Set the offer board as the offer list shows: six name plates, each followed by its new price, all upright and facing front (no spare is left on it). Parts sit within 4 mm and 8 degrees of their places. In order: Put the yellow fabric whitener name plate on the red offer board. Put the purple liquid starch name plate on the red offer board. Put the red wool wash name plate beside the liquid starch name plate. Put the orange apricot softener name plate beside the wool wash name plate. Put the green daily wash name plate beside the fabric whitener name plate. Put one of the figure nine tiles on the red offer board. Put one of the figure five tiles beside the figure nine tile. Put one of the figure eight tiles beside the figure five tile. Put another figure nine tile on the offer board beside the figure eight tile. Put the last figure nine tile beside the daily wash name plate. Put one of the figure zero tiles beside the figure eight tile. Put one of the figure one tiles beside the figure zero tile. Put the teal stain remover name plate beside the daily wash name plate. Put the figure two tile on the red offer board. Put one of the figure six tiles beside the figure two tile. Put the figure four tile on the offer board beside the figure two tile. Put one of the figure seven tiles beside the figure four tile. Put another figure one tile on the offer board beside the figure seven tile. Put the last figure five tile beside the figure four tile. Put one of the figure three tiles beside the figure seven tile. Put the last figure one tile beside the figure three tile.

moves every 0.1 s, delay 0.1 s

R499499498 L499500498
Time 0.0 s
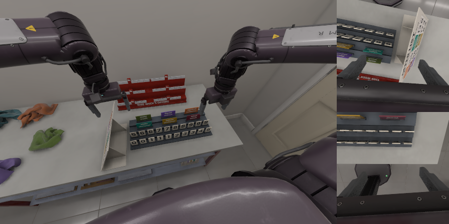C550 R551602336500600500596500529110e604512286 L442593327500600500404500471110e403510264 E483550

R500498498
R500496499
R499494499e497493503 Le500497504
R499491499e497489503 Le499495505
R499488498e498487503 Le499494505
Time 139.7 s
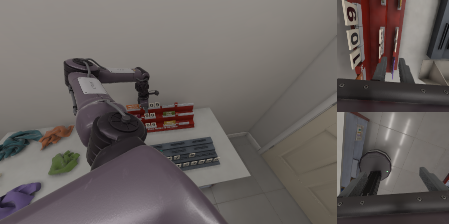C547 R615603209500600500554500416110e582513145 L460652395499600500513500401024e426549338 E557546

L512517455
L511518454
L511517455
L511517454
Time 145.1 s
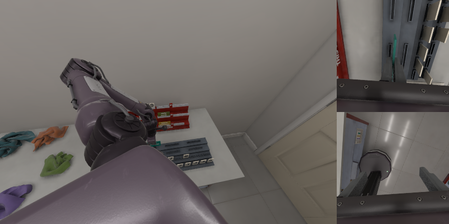C547 R616603209500600500554500416110e584513145 L474677343500600500515500401003e427550338 E557546

B546481497
B542483497
B536485497
B528488498
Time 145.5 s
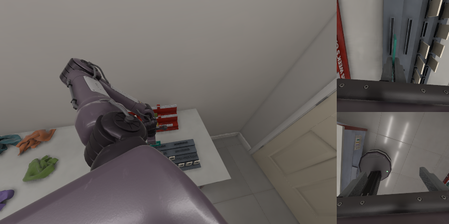C547 R615603209499600500554500416110e583513145 L473677343500600500515500401003e427549338 E557546

B519492499
hold
L497500500
hold
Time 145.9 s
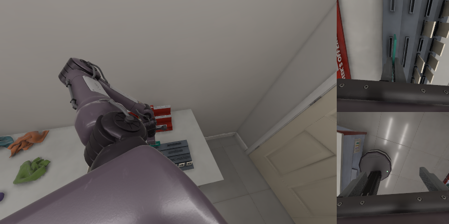C547 R614603209499600500554500416110e580513144 L472677342500600500515500401003e423549337 E557546

hold
hold
hold
hold
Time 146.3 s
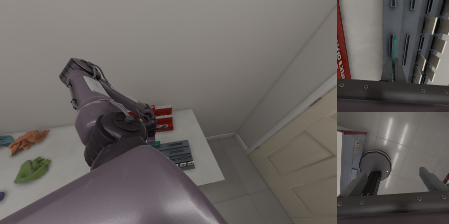C547 R616602209500600500554500416110e583513145 L474677343500600500515500401003e427550338 E557546

hold
hold
hold
L497496506
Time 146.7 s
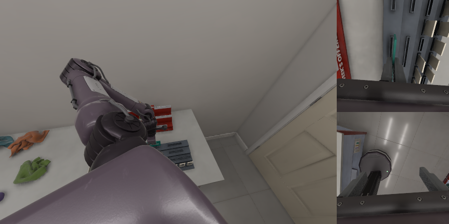C547 R615603209500600500554500416110e582513145 L473677343500600500515500401003e425549338 E557546

L495491515
L493487523
L490484530
L488480536
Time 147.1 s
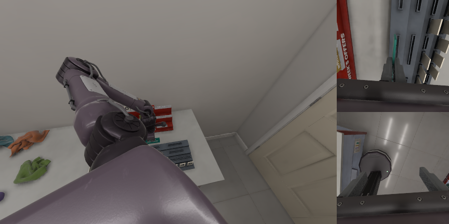C547 R615603209500600500554500416110e582513145 L471674349500600500515500401003e424548336 E557546

L485477541
L485476543
L485476543
L486476543e499504500
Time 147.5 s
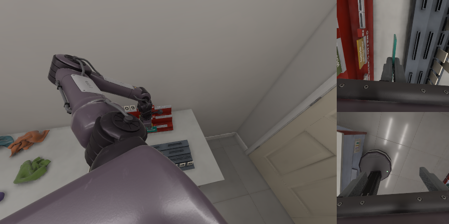C547 R615603209500600500554500416110e582513145 L466665367500600500515500401003e422545334 E557546

L486477543
L486477543
L485477542
L485476542
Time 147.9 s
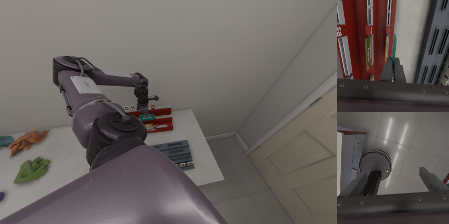C547 R615603209500600500554500416110e582513145 L459654387500600500515500401003e423546335 E557546

L486476542
L487481538
L488487533
L491496524
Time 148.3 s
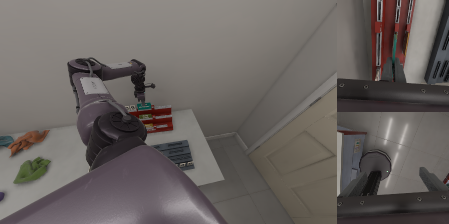C547 R615603209500600500554500416110e582513144 L454645406501600499515499401003e429551340 E557546

L494504516
L496507508
L498506501
hold
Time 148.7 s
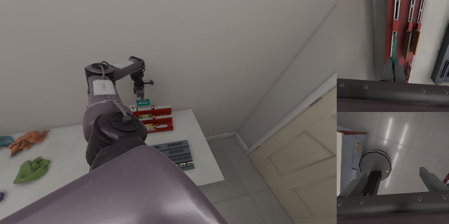C547 R615603209500600500554500416110e582513144 L451645414500600499515499401003e437556345 E557546

hold
hold
hold
hold
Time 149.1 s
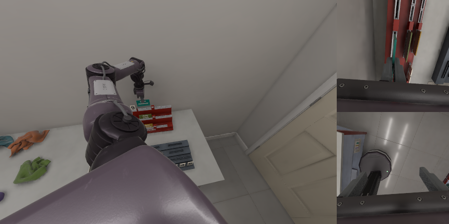C547 R615603209500600500554500416110e582513144 L451647415500600500515500401003e437556345 E557546

hold
hold
L501498497
hold
hold
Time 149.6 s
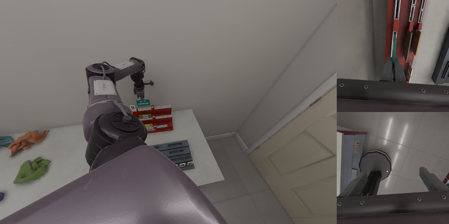C547 R615603209500600500554500416110e582513144 L451647414500600500515500401003e437556345 E557546

L499499498
hold
L499501498
L499505498
L499509498
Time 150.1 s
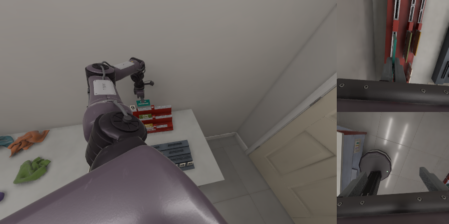C547 R615603209500600500554500416110e582513144 L451647414500600500515500401003e437556345 E557546

L499512498
L500512498
L501510498
L500509498
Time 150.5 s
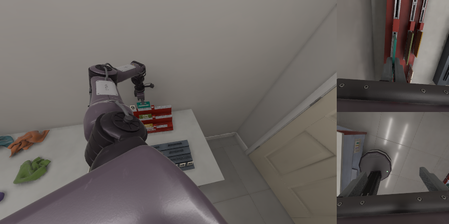C547 R615603209500600500554500416110e582513144 L451652414500600500515500401003e438558345 E557546

L499509498
L499508498
L499507498
L499504498
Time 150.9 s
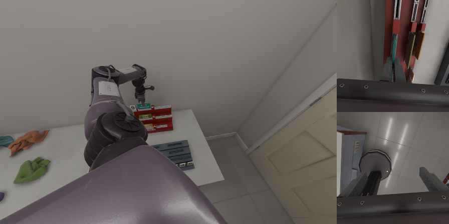C547 R615603209500600500554500416110e582513144 L451657414500600500515500401003e439559346 E557546

L499501498
hold
hold
L499500498500500500521
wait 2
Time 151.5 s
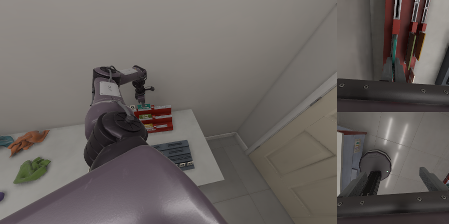C547 R615603209500600500554500416110e582513144 L451658414500600500515500401003e439560346 E557546

hold
hold
hold
hold
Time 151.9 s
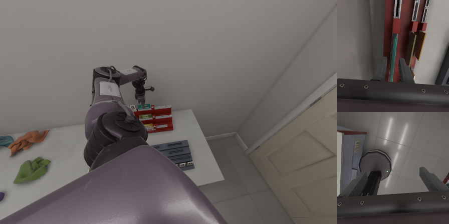C547 R615603209500600500554500416110e582513144 L450658414500600500515500401024e440560346 E557546

hold
L500494498
L500486499
L501478495
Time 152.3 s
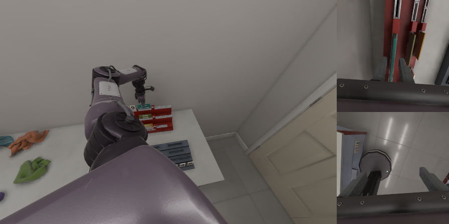C547 R615603209500600500554500416110e582513144 L451658414500600500515500401024e439559346 E557546

L503473487
L506478477
L510493462
L513507453e477484483
